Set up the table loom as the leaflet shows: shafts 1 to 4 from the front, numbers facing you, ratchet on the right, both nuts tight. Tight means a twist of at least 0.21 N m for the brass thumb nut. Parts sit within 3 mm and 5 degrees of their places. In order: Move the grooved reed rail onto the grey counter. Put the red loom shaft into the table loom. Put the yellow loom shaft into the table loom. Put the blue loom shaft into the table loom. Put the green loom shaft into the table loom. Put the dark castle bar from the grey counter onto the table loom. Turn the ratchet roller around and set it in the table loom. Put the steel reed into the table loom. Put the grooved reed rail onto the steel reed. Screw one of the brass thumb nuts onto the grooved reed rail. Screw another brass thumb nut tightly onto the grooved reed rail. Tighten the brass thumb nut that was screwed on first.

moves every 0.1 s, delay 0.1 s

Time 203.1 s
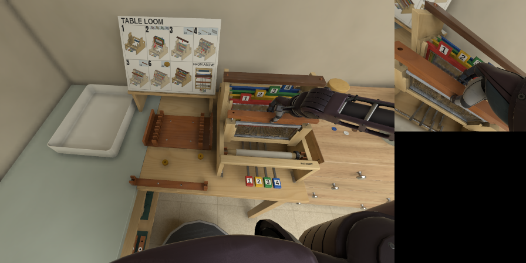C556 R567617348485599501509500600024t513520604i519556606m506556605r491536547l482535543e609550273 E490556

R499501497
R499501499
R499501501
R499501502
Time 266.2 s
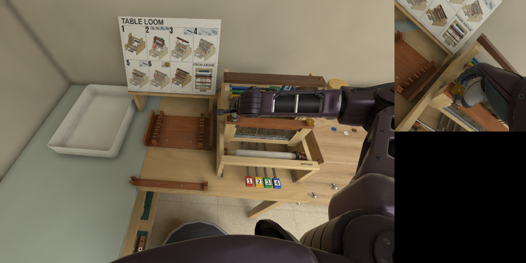C556 R532620350499600501505499600027t510522603i519569607m506555606r492534550l483534544e590555300 E490556

R499499499500515500500e489494510
R497500499500513500500e488492511
R496499500500510500500t506523492i500496499m500480491r499501499l500501500
R496499500500506500500
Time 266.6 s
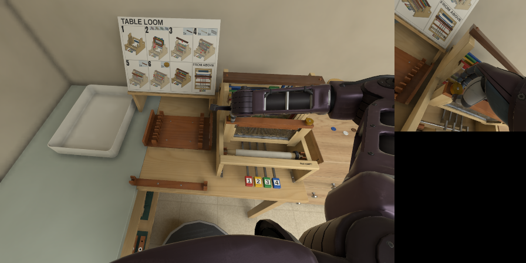C556 R532620350500600501529499596023t511524604i519566606m504552606r492535548l482534543e585553304 E490556

hold
hold
Rt503521492m503488494
R498500501500500500500t503522492i500498500m503488495
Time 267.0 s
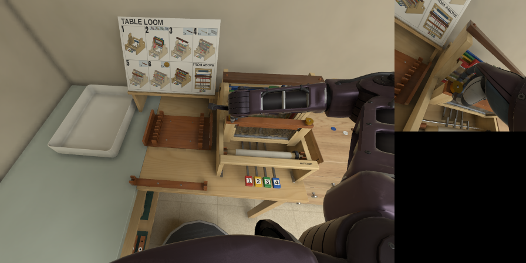C556 R532620349500600500535500594013t513527603i519563605m501544604r491536547l482535543e584553306 E490556

hold
R498500502
hold
Rt502518493
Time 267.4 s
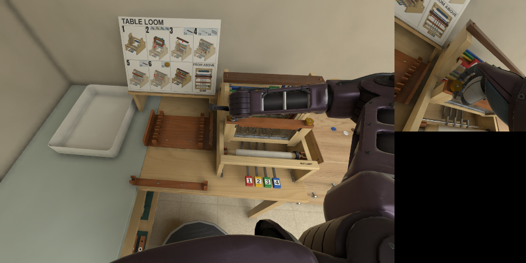C556 R533620348500600500535500594011t513529603i519563605m502543605r491536547l482535543e585553305 E490556

R495499505t500508498i500499500m501497499
R494498507t500499500i500501500m499503501e497495503
R493498507t500497500i500503500m499505501e498493503
Rt500496500i500505500m498507501
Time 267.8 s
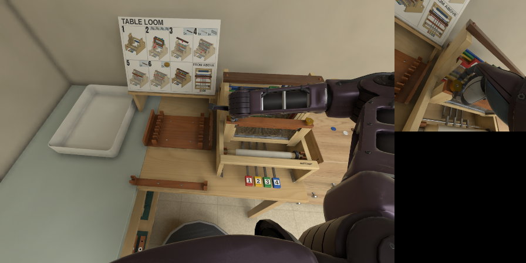C556 R533620349500600500535500594012t513528604i519563605m503540604r491536547l482535543e584553306 E490556

Rt500489500i500510500m498520501r500499502l500499502
Rt500487500i500505500m501524500r500499503l500499503
R495499502500498500500i501500500m504523498l500499502
R498500500500499500500t500496500i501494500m504511499r500499505l500499504
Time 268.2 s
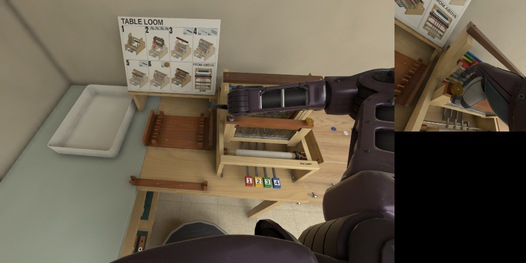C556 R532620349500600500535500594029t513520604i519570605m500553606r491535548l482534544e583552306 E490556

Ri501494500m503501500
Ri500496500m501496501r500499504l501499503
R500499499r500500502
Rl501500501
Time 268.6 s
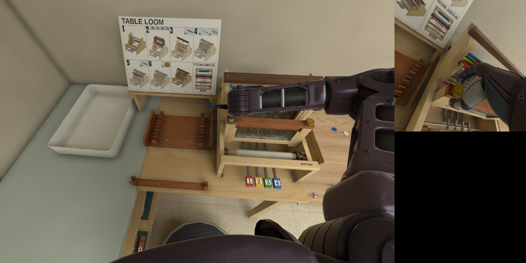C556 R532620350500600500534500594040t513513604i520565605m505567605r491534554l482533549e584552306 E490556

R499499499500497500500r500500501l500500501
R500500498500493500500
R500501498500488500500
R500500498500485500500
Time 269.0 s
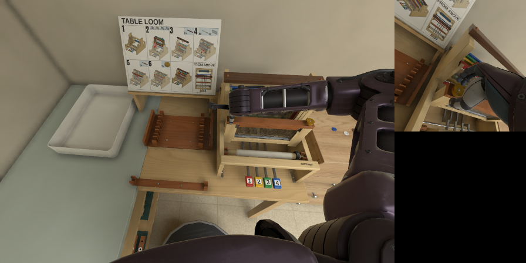C556 R532620349500600500530500595039t513514604i520565605m505565605r492534555l482533550e585552305 E490556

R500499498501482500500
R500499498501481500500
R500500498500481500500
R500500499500482500500
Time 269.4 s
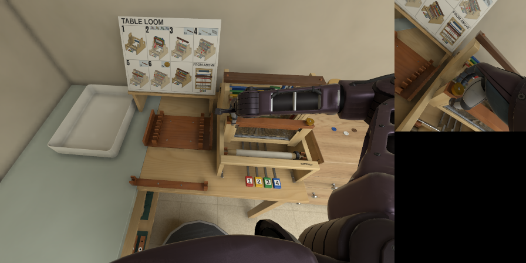C556 R532620349500600501507499600039t513514604i520565605m505565605r492534555l482533550e590551301 E490556

R499500499500482500500
R499499499500481500500e507494493
R498499499500481500500
R498499500501481500500
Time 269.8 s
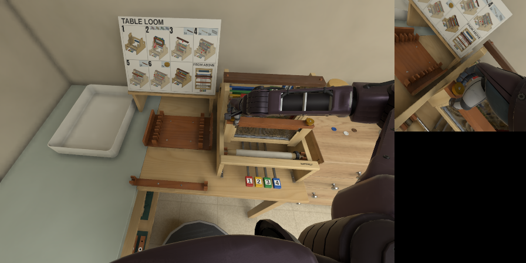C556 R532620349500600500480500598039t513514604i520565605m505565605r492534555l482533550e593550298 E490556

R499500500500481500500
R499500500500481500500
R498499500500481500500
R498499500500482500500
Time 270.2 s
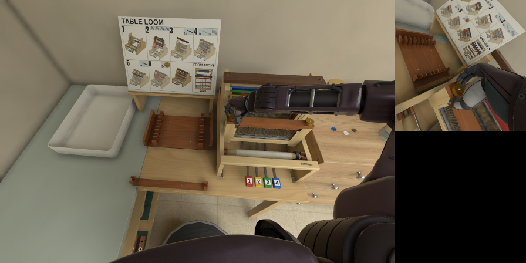C556 R532620349500600500455500589039t513514604i520565605m505565605r492534555l482533550e595548296 E490556

R499499500500484500500
R499499500500486500500e501499499
R499499500500490500500
R499500499500493500500
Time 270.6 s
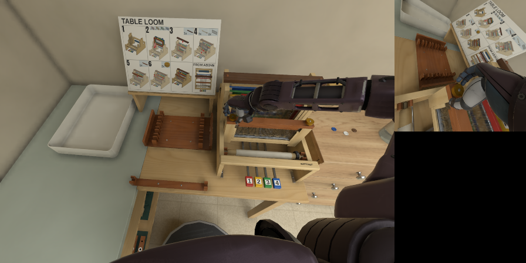C556 R532620349500600500436499577039t513514604i520565605m505565605r492534555l482533550e595546296 E490556

hold
R498499499500498500500
hold
R499500499
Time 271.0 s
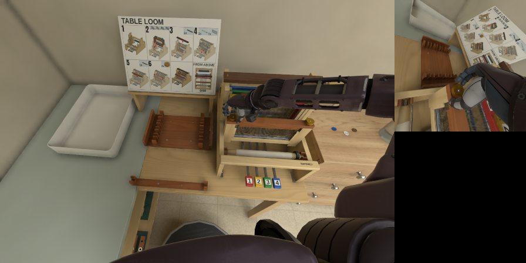C556 R532620349499600500431499572039t513514604i520565605m505565605r492534555l482533550e595545296 E490556

hold
hold
hold
R499499498500500499500t500504500i500495500m500496500
hold
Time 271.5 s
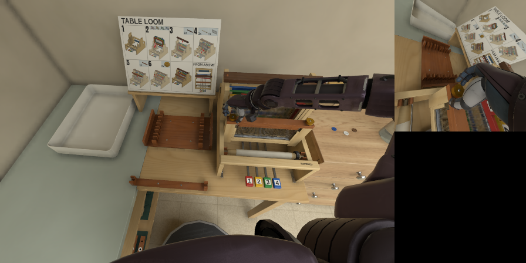C556 R532620349499600500430499572039t513514604i520565605m505565605r492534555l482533550e595545296 E490556

R499499498500504499500t500504500i500495500m500496500
R499500499500508500500t500504500i500495500m500496500
R499500499500514500500i500495500m500496500
R499500499500519500500t500503500i500495500m500496500
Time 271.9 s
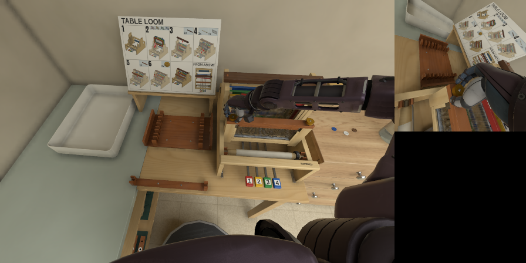C556 R532620349500600500436500577028t513518604i520558605m505560605r492534555l482533550e595546296 E490556

R499499499500522500500t500503500i500495500m500496500
R499499500500523500500t500504500i500495500m501500500
R500500500501523500500i500500499
R500500499501522500500t501505499i499497499m500497499
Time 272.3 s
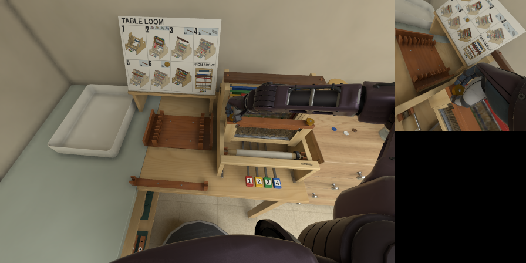C556 R532620349500600500458500591023t513520604i520554606m505558606r492534555l482533550e595549296 E490556

R500500499500521500500t502513496i498493497m499492497r500500498l500501498
R499500499500521500500t503521493i498487496m499488496l501500498
R499499499500519500500t502521493i498486496r500500497
R500499499500518500500m500489496l501501498e490500509
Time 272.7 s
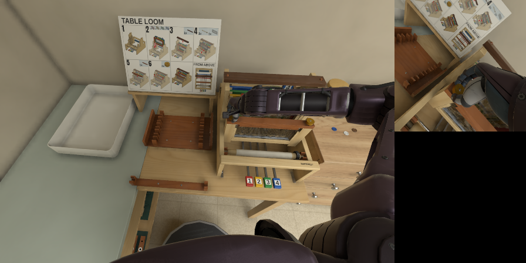C556 R532620349500600500491500600019t512524604i520553605m505557605r492534554l482533548e593552298 E490556

R500499499500517500500r500500498l501500498
R501499499500518499500t505520493r500500498
R501500498500517499500t506521493m499488496r500500498l500500498
R501500498500516500500e489499509
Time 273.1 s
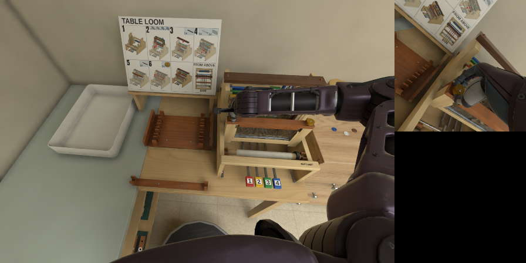C556 R532620349500600500515500599018t509524604i521551605m506557605r492533551l483533546e589553302 E490556

R501500498500514500500t508521493r500500498l500500498e488493510
R502499498499512499500
R502500498499508499500t510521493m499487495r500501498l500501498e493493506
hold
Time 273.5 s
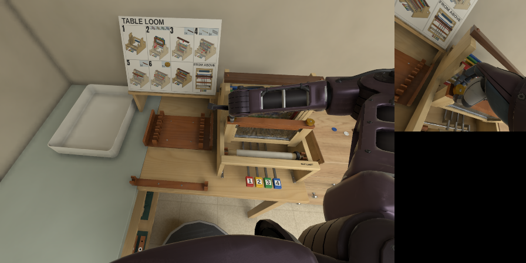C556 R532620349500600500532500595017t509524604i521551605m506557605r492533549l482533544e585552305 E490556

hold
hold
R503500497499507500500t510521492m498486494r500501499l500501500e496497503
R503500497499513500500e491492507
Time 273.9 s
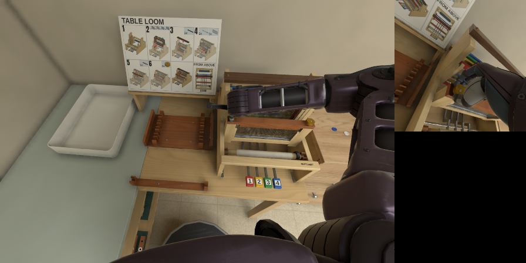C556 R532620349500600500534500594017t510524604i521551605m506557605r492534548l482534543e584550306 E490556

R502500497499517500500e484487512
R501500497500516499500
R502500497500511499500
Rt510520492r499501499e493490504
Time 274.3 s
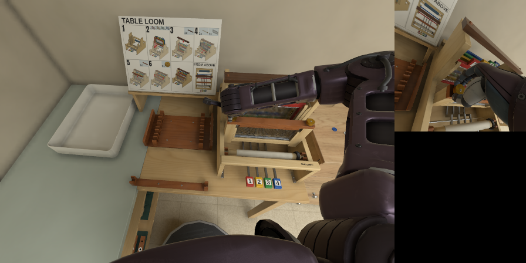C556 R532620349500600501552499586017t511524604i521551605m506558605r492535548l482535543e579546309 E490556

hold
hold
hold
R500499498500500500500
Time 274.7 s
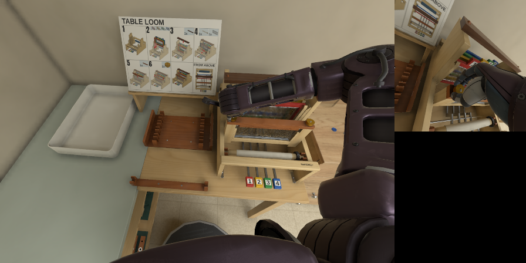C556 R532620349500600501553499585013t519528603i520550605m505557605r491536547l482535543e577544310 E490556

Rt498512496m499485494
Rt494512496i498493497m500489496
Rt493506499i498492497m500488496
Rt494507498i498492497m500488496
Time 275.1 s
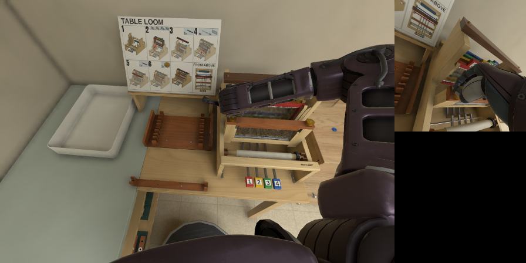C556 R531620350500600502553499585000t522539599i519547604m505555605r491536547l482535543e576544310 E490556

Ri499491497m500487495
hold
Rt495505498i499492497m499488495
R502500493499501500500t493494502i499502500m499495498r501499502l500500501
R503500492498501499500t491480504i501513501m499505499r500499504l500499503e500495500
Rt491474505i501516502m500510500r500498507l501498504e500496500
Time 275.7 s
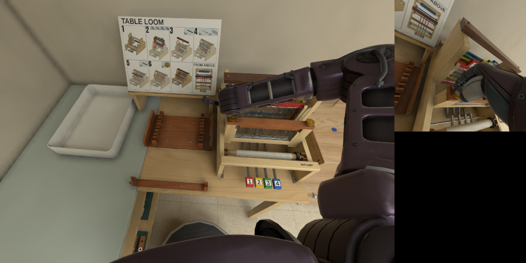C556 R531620350500600502553499585000t522540599i520546604m505555605r491536547l482535543e576544310 E490556

Rt489472504i501518501m500510500r500499506l501498506
R502501493t488469504i499510500m500507500
Rt486466504i499504500m500502500l500499502
R500501491499499500500t485464503i499499500r500500501l500500501
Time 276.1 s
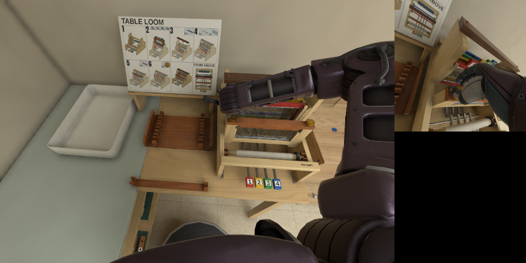C556 R532620350500600501555499584020t524533600i520565606m505565605r492534554l482533549e576543310 E490556

Rt482462501i500499500
Rt488485499
Rt500508500
Rt505516502
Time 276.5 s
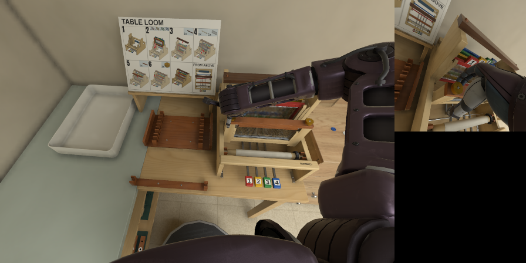C556 R532620349500600500554500584055t507497603i520565606m505565605r492534555l482533550e576544312 E490556

hold
Rt503507500
hold
hold
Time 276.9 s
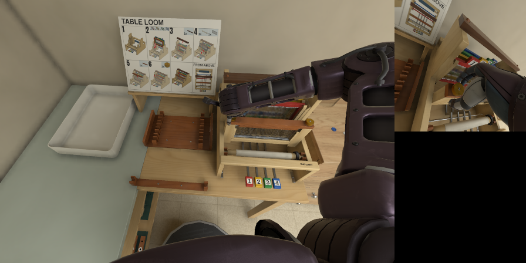C556 R532620349500600500554500584040t512513605i520565606m505565605r492534555l482533550e576544311 E490556

hold
Re498494501
R499495499
R499484499e499482499
